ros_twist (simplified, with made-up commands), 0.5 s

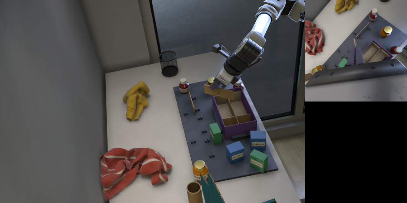R 758 -215 196, 34 -49 -80, -82 -58 0, 1. Base. Camera 1277 730 1094, -21 -73 -65, -90 41 -16

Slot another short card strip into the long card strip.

twist: {linear: {x: -0.080, y: 0.042, z: -0.076}, angular: {x: -0.01, y: 0.01, z: 1.06}}
gripper: {position: 0.000}
cmd_vel: {linear: {x: 0.000, y: 0.000}, angular: {z: 0.000}}
